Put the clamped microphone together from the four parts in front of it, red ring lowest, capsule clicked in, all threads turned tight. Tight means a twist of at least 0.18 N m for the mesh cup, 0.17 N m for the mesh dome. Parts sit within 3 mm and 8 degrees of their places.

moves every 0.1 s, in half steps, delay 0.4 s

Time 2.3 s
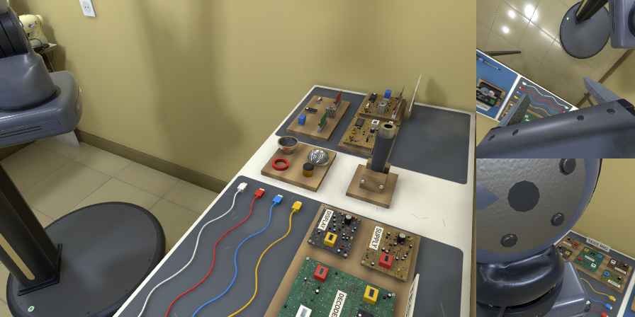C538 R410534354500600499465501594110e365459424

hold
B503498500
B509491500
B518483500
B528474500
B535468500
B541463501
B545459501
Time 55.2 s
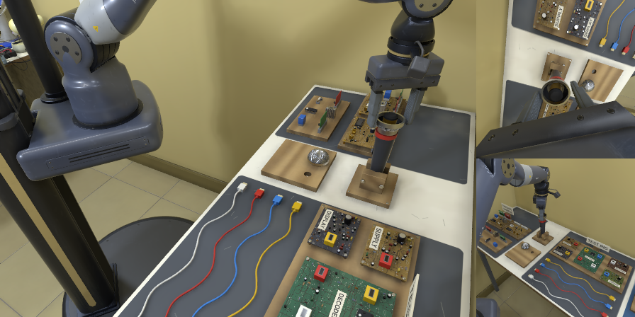C538 R570586380501600500401501488060e492499397

R498498499500502500486
hold
R498498500500500500500
hold
R496498501500516500500
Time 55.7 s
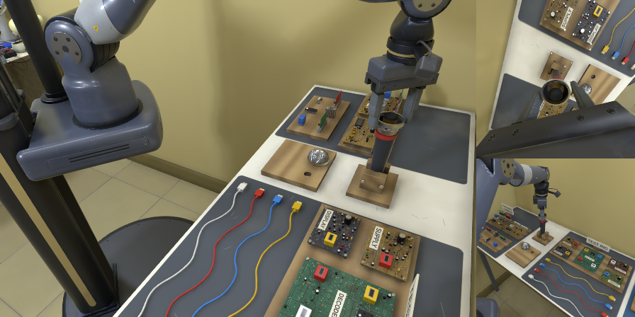C538 R570586380502600500402501480060e492498397

R496498501500548500493
R496498501500578500504
R496498501500598500500
R498498500500608500500
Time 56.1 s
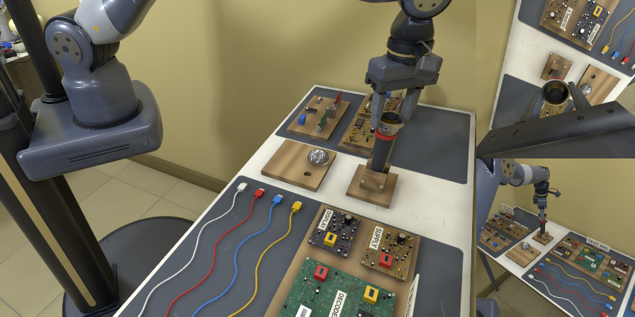C538 R570586380501600500402501481052e492498397

R498498500500610500500
R498498500500610500500
R498498500502612500500
R498498500502610500500
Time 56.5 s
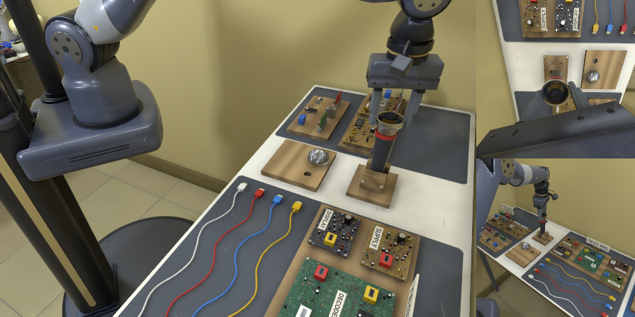C538 R570586380501600500402501522052e492498397

R498498500502610500500
R498498500502610500500
R498498500502610500500
R498498500502610500500
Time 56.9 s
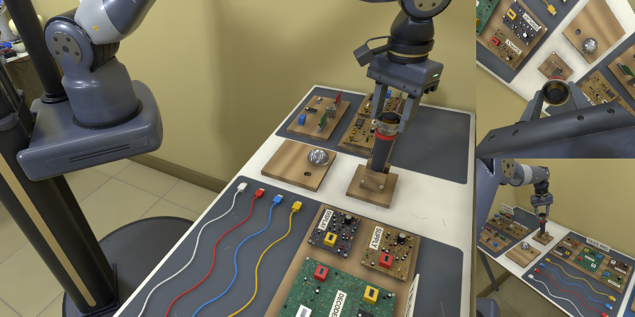C538 R570586380501600499458501591052e492499397

R498498500501612498500
R498498500501610498500
R498498500501610498500
R498498500501610498500
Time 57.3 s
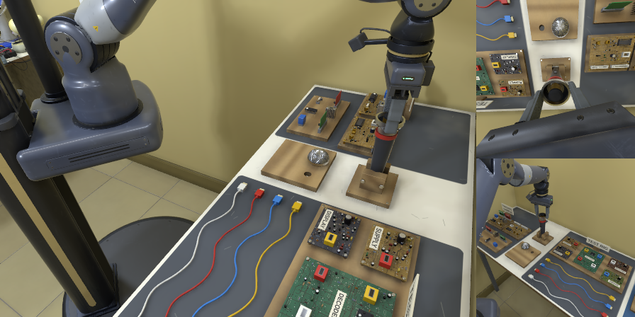C538 R570586380501600499537500593052e492499397

R498498500501610498500
R498498500501608498500
R498498500500612498500
R498498499500604498500
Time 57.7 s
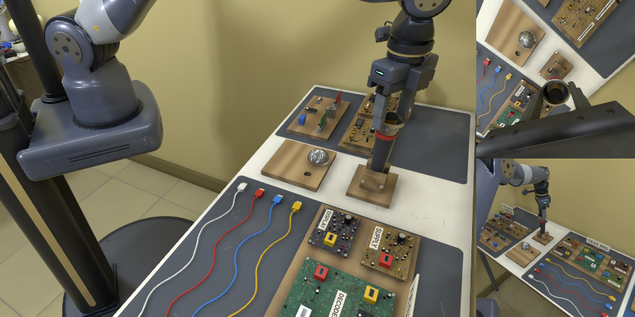C538 R570586380501600499589500545052e492499397

R498498499500588498500
R498498499500568498500
R498498500500550498500
R496498501500534498500
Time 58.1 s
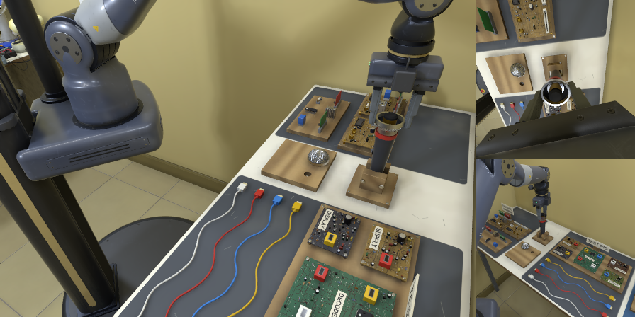C538 R570586380501600500594499466052e492499397

R496498501500522500500
R496498501498514500500
hold
R498498500500504500500
